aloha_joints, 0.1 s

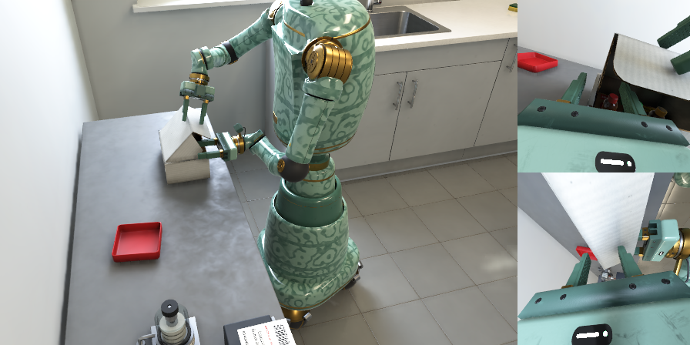R joints 49 35 -57 121 79 -84 -7, 432 -36 950, 26 55 -79, -93 -7 -35, 50. L joints 24 13 -83 91 -40 -107 -44, 424 40 871, 99 14 5, 14 -99 4, 60. Torso joints 347. Base. Camera 474 1347 1705, -16 -80 -58, -98 19 0
[0.421, 0.230, -1.446, 1.596, -0.697, -1.866, -0.776, 0.55, 0.854, 0.612, -0.996, 2.104, 1.382, -1.472, -0.120, 0.46, 0.347, 0.000, 0.000, 0.000]

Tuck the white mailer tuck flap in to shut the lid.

[0.362, 0.249, -1.460, 1.650, -0.732, -1.910, -0.776, 0.55, 0.854, 0.612, -0.996, 2.099, 1.376, -1.472, -0.127, 0.45, 0.347, 0.000, 0.000, 0.000]
